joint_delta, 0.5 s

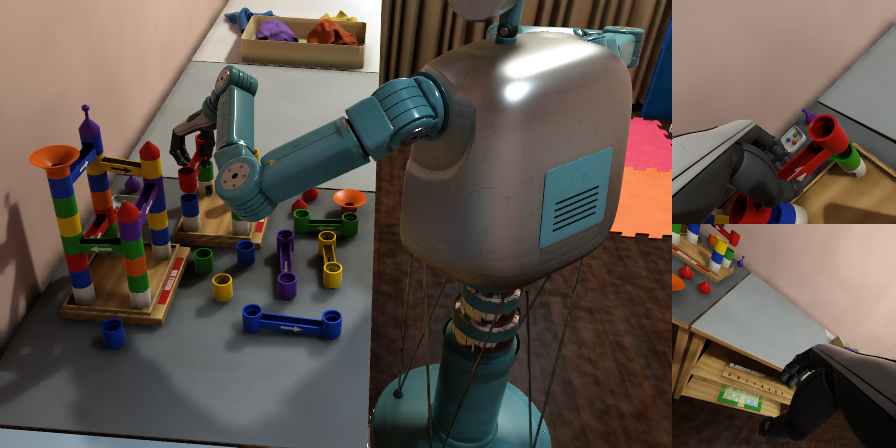R joints 69 73 -69 127 62 -55 28, 460 -251 899, 0 0 -100, 87 50 0, 57, tips 15 11 124, 21 82 126, 4 83 126. L joints 43 52 -25 105 25 -100 70, 534 430 891, 1 -1 -100, -64 -77 0, 19, tips 16 -28 124, 21 -62 125, 4 -62 126. Torso joints 255. Base. Camera -737 957 1663, 67 -48 -57, -56 -83 4

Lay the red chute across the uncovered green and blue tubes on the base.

R500500500500500500500501t500499500i500500500m500500500 L498493497490489499512485t501490497i500507498m500504499 B500500500
